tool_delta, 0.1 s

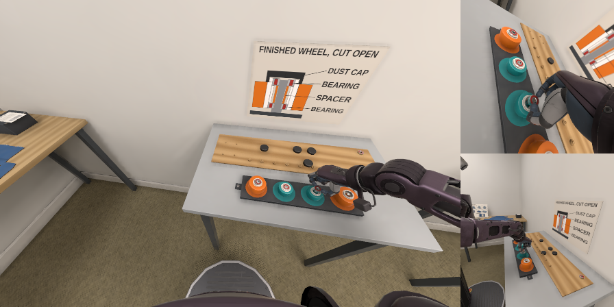R 281 446 242, 0 100 0, -56 0 83, 9, tips 15 24 91, 15 52 92, 5 37 53, -9 36 47, -18 35 43. Base. Camera 1359, 0 75 66, 100 0 0

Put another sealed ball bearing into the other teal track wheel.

R500500506500500500491t500504498i501493496m500500500r500500500l500500500 B500500500
